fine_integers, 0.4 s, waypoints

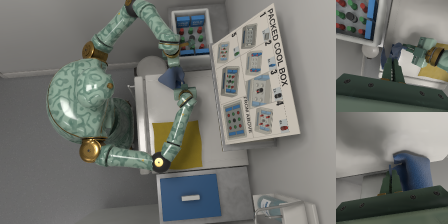R 573 79 75, 2 63 -78, -100 -3 -5, 3. L 530 142 249, 16 2 -99, 3 -100 -1, 4. Base. Camera 470 -306 1277, 1 21 -98, 100 -5 0
57261,7933,7481,-18630,17749,6070,322,53047,14242,24912,-31179,-501,-2570,410,0,0,0

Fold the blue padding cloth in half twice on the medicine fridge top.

57137,4642,10130,-19336,18308,4991,0,53201,14244,25219,-31172,-521,-2587,0,-1,2,-1
